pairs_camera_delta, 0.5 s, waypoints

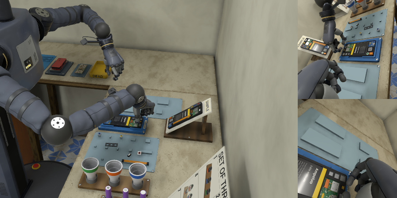R -36 90 1329, -3 84 54, 34 -50 80, 4, tips 18 33 106, 19 61 108, 7 44 68, -10 41 60, -22 41 54. L -172 -97 1452, -3 83 55, -57 -47 68, 23, tips 16 -20 107, 17 -73 108, 6 -43 74, -10 -40 66, -22 -39 59. Base. Camera 1644, 3 -83 -55

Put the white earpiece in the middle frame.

R: position x=-14 y=+28 z=-62 rotation rx=-0.7 ry=+33.1 rz=+21.5 grip=+1 thumb thumb_x=+0 thumb_y=-1 thumb_z=+0 index index_x=-1 index_y=+0 index_z=+0 middle middle_x=+0 middle_y=+0 middle_z=+5 ring ring_x=+0 ring_y=+0 ring_z=+5 little little_x=+1 little_y=-2 little_z=+5 | L: position x=+0 y=+0 z=+0 rotation rx=+0.0 ry=-0.3 rz=-0.6 grip=+1 thumb thumb_x=+0 thumb_y=+0 thumb_z=+0 index index_x=+0 index_y=+0 index_z=-1 middle middle_x=+0 middle_y=+0 middle_z=+0 ring ring_x=+0 ring_y=+0 ring_z=+0 little little_x=+1 little_y=+0 little_z=-1 | base forward=+0 left=+0 turn_left=+0.0
